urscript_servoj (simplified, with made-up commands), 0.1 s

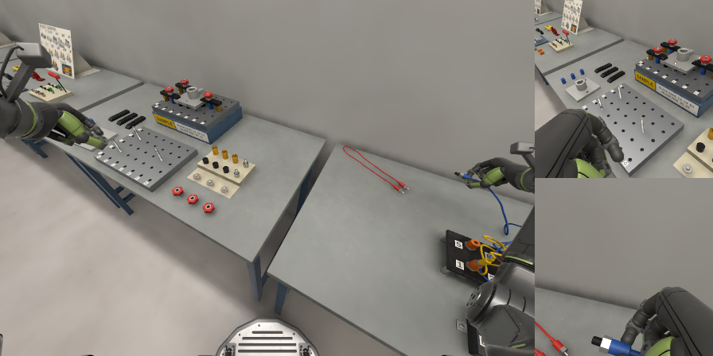R joints 24 37 36 80 37 -79 10, 504 -589 163, 32 31 -90, 78 -63 6, 2, tips 18 34 106, 19 57 107, 7 45 63, -10 43 56, -22 42 51. L joints 37 58 0 122 53 -102 73, 468 360 338, 30 -35 -89, -76 -64 0, 11, tips 17 -28 106, 17 -65 108, 6 -43 74, -10 -40 66, -21 -39 59. Torso joints 453. Base. Head 0 48. Camera 101 -1 620, 67 0 -74, 0 -100 0
right: servoj([0.4238, 0.6431, 0.6205, 1.3908, 0.6390, -1.3725, 0.1747])
right: rq_move(250)
right: set_thumb([0.018, 0.034, 0.106])
right: set_index([0.019, 0.057, 0.107])
right: set_middle([0.007, 0.045, 0.063])
right: set_ring([-0.010, 0.043, 0.056])
right: set_little([-0.022, 0.042, 0.051])
left: servoj([0.6537, 1.0173, -0.0024, 2.1236, 0.9316, -1.7860, 1.2749])
left: rq_move(226)
left: set_thumb([0.017, -0.028, 0.106])
left: set_index([0.017, -0.065, 0.108])
left: set_middle([0.006, -0.043, 0.074])
left: set_ring([-0.010, -0.040, 0.066])
left: set_little([-0.021, -0.039, 0.059])
set_torso([0.453])
set_base([0.000, 0.000, 0.0000])
set_head([0.0005, 0.8387])

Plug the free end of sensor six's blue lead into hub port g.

right: servoj([0.4884, 0.6990, 0.5761, 1.4162, 0.6646, -1.4252, 0.1519])
right: rq_move(255)
right: set_thumb([0.019, 0.047, 0.100])
right: set_index([0.021, 0.044, 0.100])
right: set_ring([-0.010, 0.043, 0.055])
right: set_little([-0.021, 0.041, 0.052])
left: set_thumb([0.018, -0.028, 0.106])
left: set_index([0.017, -0.065, 0.107])
set_head([-0.0010, 0.8372])
